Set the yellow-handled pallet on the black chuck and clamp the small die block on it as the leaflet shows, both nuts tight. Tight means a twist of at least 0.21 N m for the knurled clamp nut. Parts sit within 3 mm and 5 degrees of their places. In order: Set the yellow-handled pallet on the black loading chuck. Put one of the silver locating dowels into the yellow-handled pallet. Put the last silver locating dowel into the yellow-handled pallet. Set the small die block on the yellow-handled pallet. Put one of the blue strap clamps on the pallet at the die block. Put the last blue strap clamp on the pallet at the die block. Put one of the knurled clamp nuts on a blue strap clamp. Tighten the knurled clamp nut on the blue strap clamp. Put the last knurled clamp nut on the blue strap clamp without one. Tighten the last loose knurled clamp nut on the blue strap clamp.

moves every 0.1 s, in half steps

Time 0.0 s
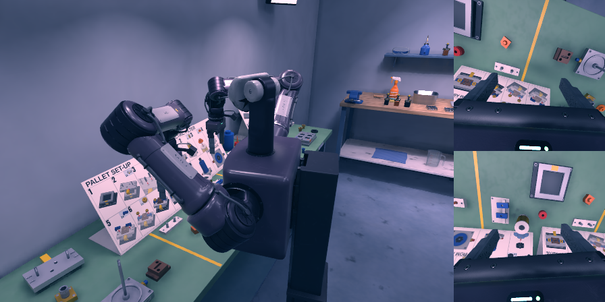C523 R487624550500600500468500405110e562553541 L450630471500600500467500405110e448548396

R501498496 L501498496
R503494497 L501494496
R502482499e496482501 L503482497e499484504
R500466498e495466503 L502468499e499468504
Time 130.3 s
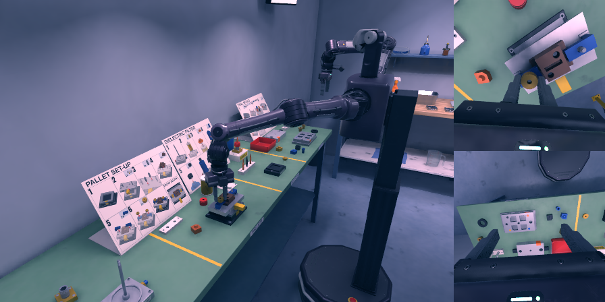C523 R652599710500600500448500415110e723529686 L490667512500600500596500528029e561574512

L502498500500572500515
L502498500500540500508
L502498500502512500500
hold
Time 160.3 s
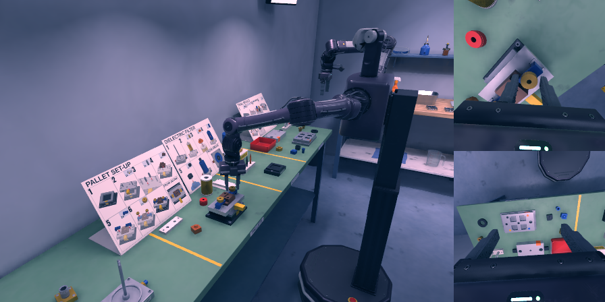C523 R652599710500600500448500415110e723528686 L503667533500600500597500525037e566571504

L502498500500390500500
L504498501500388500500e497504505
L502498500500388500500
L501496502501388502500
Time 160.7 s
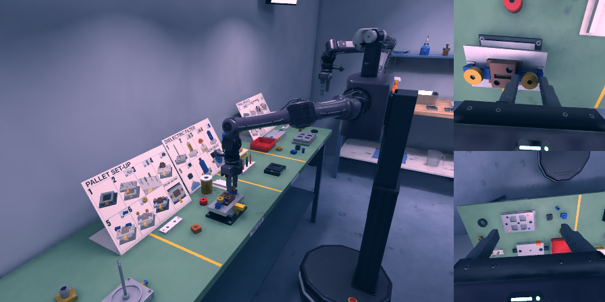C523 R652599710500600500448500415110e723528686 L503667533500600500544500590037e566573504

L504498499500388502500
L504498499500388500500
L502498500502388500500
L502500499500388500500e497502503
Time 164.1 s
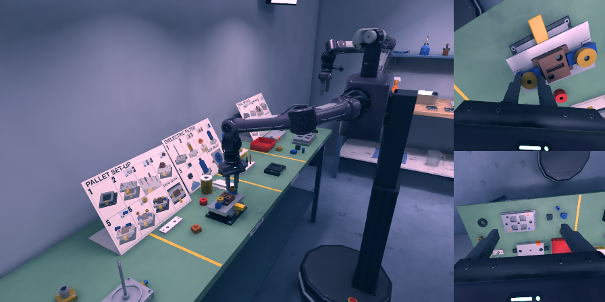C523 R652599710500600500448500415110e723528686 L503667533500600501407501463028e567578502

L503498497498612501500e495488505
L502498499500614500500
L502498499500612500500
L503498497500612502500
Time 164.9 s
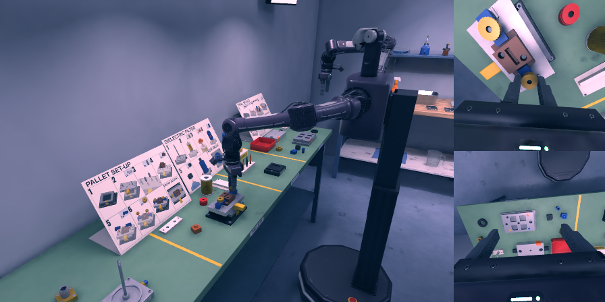C523 R652599710500600500448500415110e723528686 L503667533500600500478500598028e567575502

L502500499500612500500e495488511
L502500499500612500500
L502500499498612500500
L502500499498612500500
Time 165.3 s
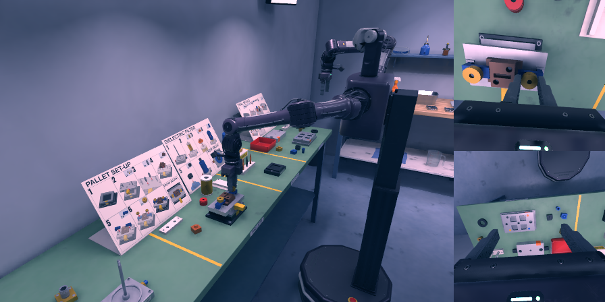C523 R652599710500600500448500415110e723528686 L503667533500600500560500580028e566572503

L502500499500612500500
L502500499500612502500
L502500499500608502500
L502500499500592500500e496486509
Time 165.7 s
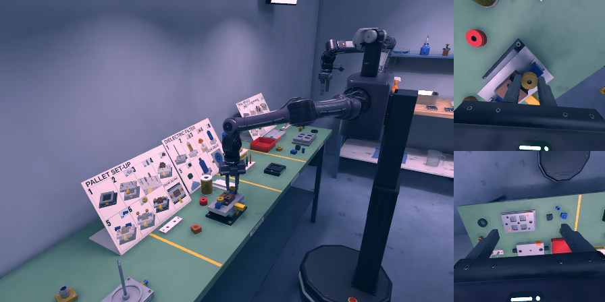C523 R652599710500600500448500415110e723528686 L503667533500600500600500507028e566571504

L502500499500572500514
L502500499500540500508
hold
L502498500
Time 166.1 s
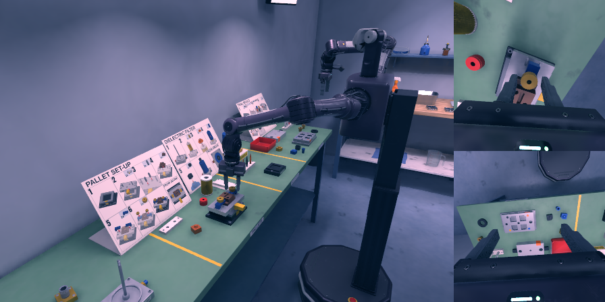C523 R652599710500600500448500415110e723528686 L503667533500600500596500474042e566570504

hold
hold
L502498500500496502500
L502498500500472502500
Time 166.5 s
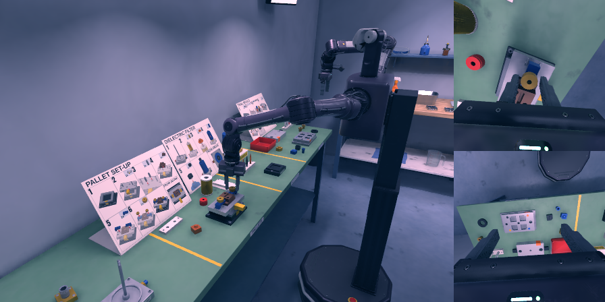C523 R652599710500600500448500415110e723528686 L503667533500600500597500475036e566570504

L504498499500442500500
L502498499500414500500
L502498499500396500500
L502498499500390500500
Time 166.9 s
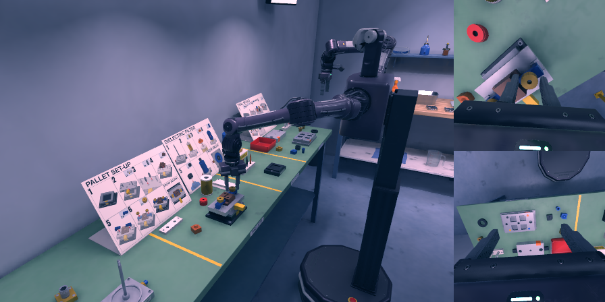C523 R652599710500600500448500415110e723528686 L503667533500600500594500535036e566572504

L504498501500390500500
L504498501502388500500e500504500
L502498500501388502500
L502496500500388500500
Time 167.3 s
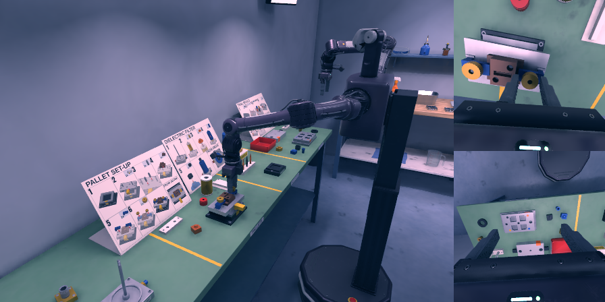C523 R652599710500600500448500415110e723528686 L503667533500600500534500594036e567573503

L502498499500388500500
L502498499500388500500
L502498500500388500500
L502498500500388500500e495502503
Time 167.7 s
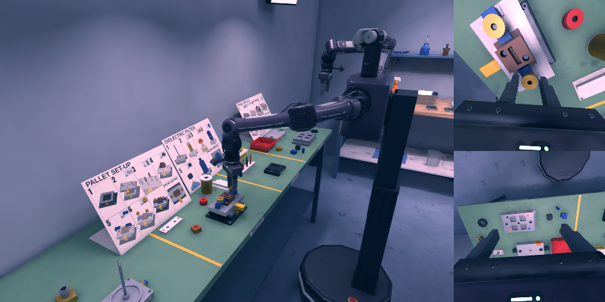C523 R652599710500600500448500415110e723528686 L503667533500600500451500587036e567576503

L504498501500388500500
L504498501500388500500
L502500499500388500500
L502498499500390500500
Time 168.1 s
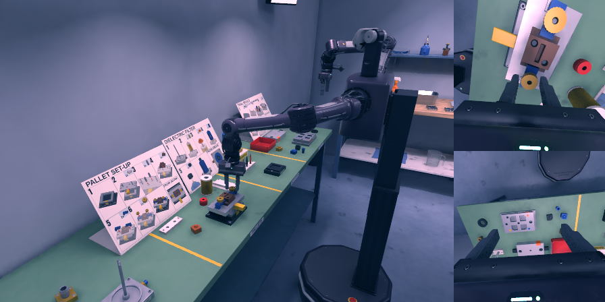C523 R652599710500600500448500415110e723528686 L503667533500600500404500529036e567577502

L504498499500390500500
L502498500500388502500e495502503
L502498500500388502500
L502496500502388500500
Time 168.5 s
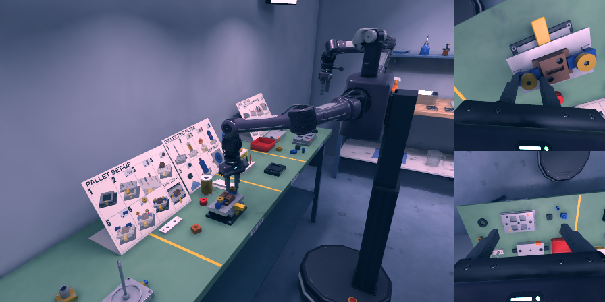C523 R652599710500600500448500415110e723528686 L503667533500600500422499438036e567578502

L504498499502388500500
L504500501500388500500
L502500500500392500500
L502498500500408500500e494500507
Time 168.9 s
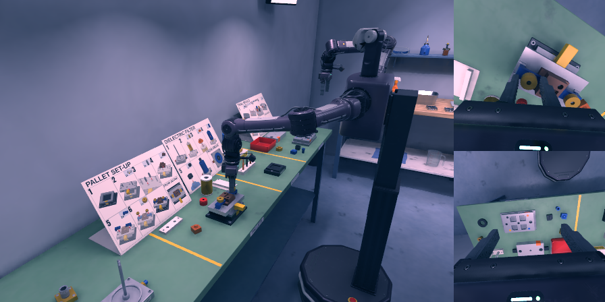C523 R652599710500600500448500415110e723528686 L503667533500600500496500400036e567580502

L502498500500428500482
L502496500502460500500
hold
hold
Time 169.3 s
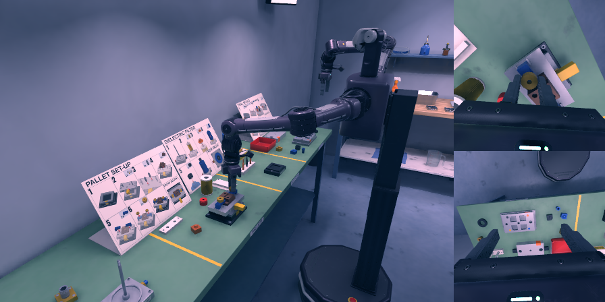C523 R652599710500600500448500415110e723528686 L503667533500600500529500404029e567580502

hold
hold
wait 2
L504498499500528500500
L504498499500560500500
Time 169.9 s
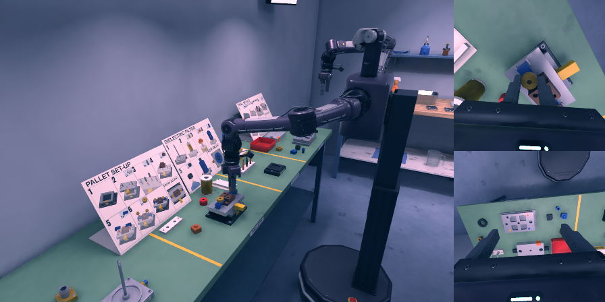C523 R652599710500600500448500415110e723528686 L503667533500600500521500402028e567580502

L504498499498586500500
L504498499498604500500
L504498499500612500500
L505498497500612502500e495488503
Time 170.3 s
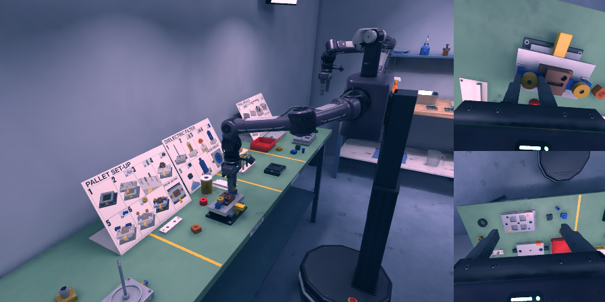C523 R652599710500600500448500415110e723528686 L503667533500600501448501414028e567579502

L503498497498612501500
L503498497498612500500
L503498497498612500500
L503498497498612501500
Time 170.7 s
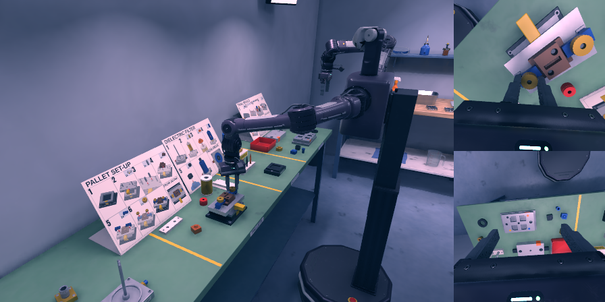C523 R652599710500600500448500415110e724528687 L503667533500600501401500484028e567577502

L503498497498612501500
L503498497500612500500e497488505
L503498497500612500500
L502498499498612501500
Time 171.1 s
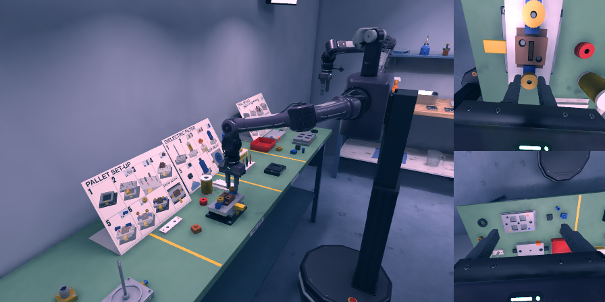C523 R652599710500600500448500415110e723528686 L503667533501600501423500564028e567576503

L502498499498612501500
L502498499500612500500
L502500499500612500500
L502500499500610500500e496488507
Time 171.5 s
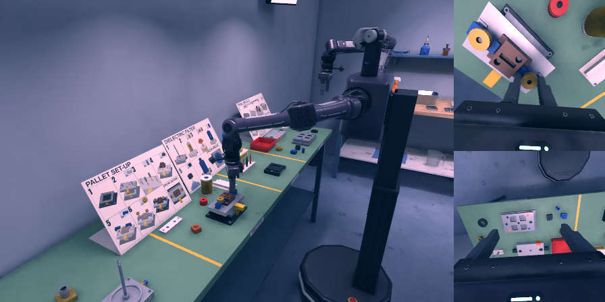C523 R652599710500600500448500415110e723528686 L503667533500600500489500599028e567575503

L502500499500612500500
L502500499500612500500
L502500499500612500500
L502500499498612500500
